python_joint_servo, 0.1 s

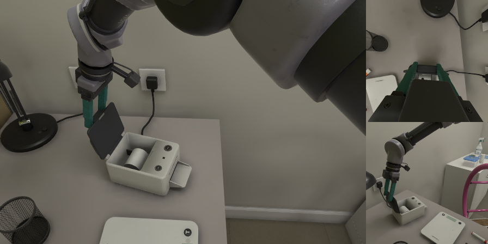R joints 96 63 -1 61 1 52 -59, 170 -895 181, 13 -23 -97, -87 -50 0, 50. Camera 342 -372 626, -49 -55 -68, -75 67 -1
arm.servo_j([1.671, 1.100, -0.023, 1.066, 0.015, 0.903, -1.035])
arm.gripper.move(0.050)

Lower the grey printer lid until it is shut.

arm.servo_j([1.674, 1.089, -0.021, 1.086, 0.018, 0.892, -1.036])
arm.gripper.move(0.048)
